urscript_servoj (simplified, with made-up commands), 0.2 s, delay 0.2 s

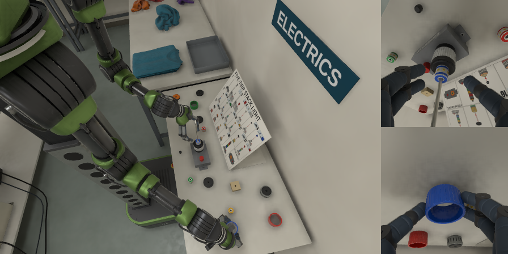R joints 44 -12 88 10 -33 -157, 400 -433 36, 37 22 -91, -44 90 3, 43, tips 0 -31 145, 12 30 147, -12 29 146. L joints -54 -20 113 -40 -79 -71, 331 -11 139, 23 -34 -91, 73 68 -7, 52, tips 0 35 145, 12 -34 146, -12 -34 147. Torso joints 740. Base. Camera 301 -519 947, 3 56 -83, 98 -18 -9
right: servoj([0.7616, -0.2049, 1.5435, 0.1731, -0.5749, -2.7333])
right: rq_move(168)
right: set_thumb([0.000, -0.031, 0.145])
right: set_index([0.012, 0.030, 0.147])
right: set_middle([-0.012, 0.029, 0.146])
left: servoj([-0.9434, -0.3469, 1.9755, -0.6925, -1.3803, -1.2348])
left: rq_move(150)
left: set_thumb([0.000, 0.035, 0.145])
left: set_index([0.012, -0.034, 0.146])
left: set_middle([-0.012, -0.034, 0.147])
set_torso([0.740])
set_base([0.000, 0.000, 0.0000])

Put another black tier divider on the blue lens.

right: servoj([0.6181, -0.2926, 1.8836, 0.0225, -0.8347, -2.5565])
right: rq_move(199)
right: set_thumb([0.000, -0.021, 0.143])
right: set_index([0.012, 0.021, 0.145])
right: set_middle([-0.012, 0.022, 0.145])
left: servoj([-0.6592, -0.4433, 1.9938, -0.6236, -1.1233, -1.4167])
left: rq_move(145)
left: set_thumb([0.000, 0.036, 0.145])
left: set_index([0.012, -0.035, 0.146])
left: set_middle([-0.012, -0.035, 0.147])
